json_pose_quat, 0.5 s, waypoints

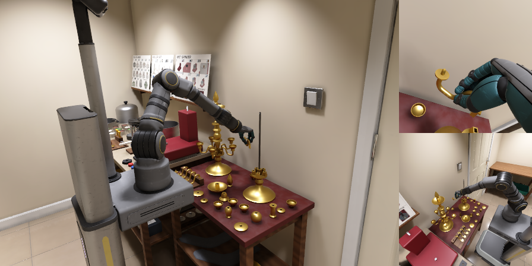R 600 74 239, 24 14 -96, 93 -33 19, 0, tips 13 33 104, 19 45 105, 6 47 105. Base. Camera -271 -860 704, 51 80 -31, 83 -55 -6
{"arm": {"position": [0.600, 0.074, 0.239], "rotation": [0.016, 0.802, 0.581, 0.140], "gripper": 0.000, "thumb": [0.013, 0.033, 0.104], "index": [0.019, 0.045, 0.105], "middle": [0.006, 0.047, 0.105]}, "base": [0.000, 0.000, 0.000]}

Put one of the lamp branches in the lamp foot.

{"arm": {"position": [0.622, 0.006, 0.208], "rotation": [0.055, 0.954, 0.244, 0.163], "thumb": [0.012, 0.040, 0.102], "index": [0.019, 0.043, 0.104], "middle": [0.005, 0.041, 0.103]}}
